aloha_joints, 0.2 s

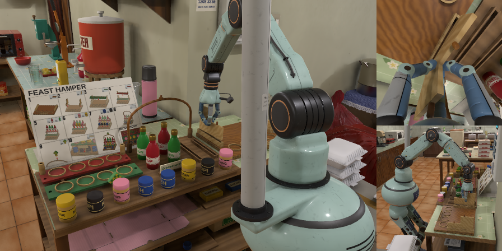R joints 15 41 88 5 48 -107, 515 -140 94, -5 5 -100, 4 100 5, 2, tips 0 -13 146, 6 5 145, -4 5 145. Torso joints 282. Base. Camera -491 666 634, 75 -52 -40, -56 -83 3
[0.270, 0.720, 1.528, 0.090, 0.834, -1.869, 0.01, 0.000, -0.013, 0.146, 0.006, 0.005, 0.145, -0.004, 0.005, 0.145, 0.282, 0.000, 0.000, 0.000]

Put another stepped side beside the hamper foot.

[0.272, 0.726, 1.528, 0.091, 0.828, -1.871, 0.20, 0.000, 0.013, 0.128, -0.023, -0.013, 0.118, 0.024, -0.014, 0.117, 0.282, 0.000, 0.000, 0.000]
